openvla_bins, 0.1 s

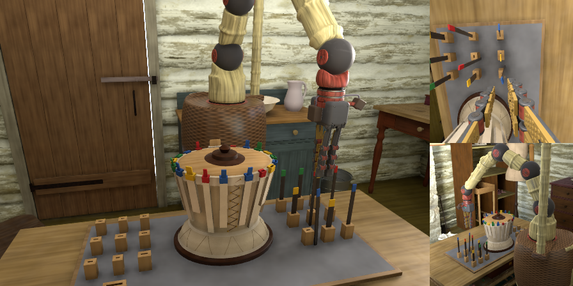R 278 62 772, -1 95 32, 22 31 -92, 22. Base. Camera 551, 0 -95 -32

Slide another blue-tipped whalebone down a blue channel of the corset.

128 129 129 128 128 128 42 128 128 128
